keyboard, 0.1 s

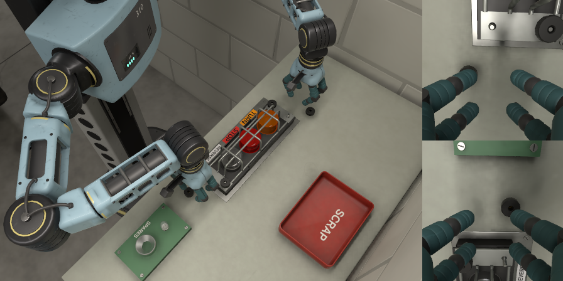R -83 852 359, 0 100 0, -76 0 65, 32, tips 19 -24 131, 19 24 131, -19 24 131, -19 -25 131. L 211 851 633, 1 100 0, -76 1 65, 30, tips 19 24 131, 19 -22 131, -19 -22 130, -19 22 130. Base. Camera 927, -5 87 50, 100 5 0

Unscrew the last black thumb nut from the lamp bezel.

R> d13 f2 w2 e2 L> a16 f1 w1 e2 z3 index 0 1 1
